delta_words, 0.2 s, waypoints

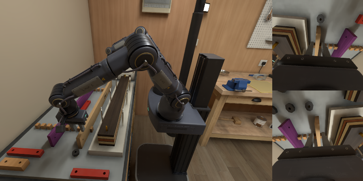R -221 460 1124, -2 96 -26, 100 1 -4, 27. L -251 459 455, 1 97 26, -100 0 5, 27. Base. Camera 590, 2 47 88, 100 -4 0

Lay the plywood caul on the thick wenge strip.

R down 19 away 1 tipaway 0 L left 1 down 19 tipaway 0
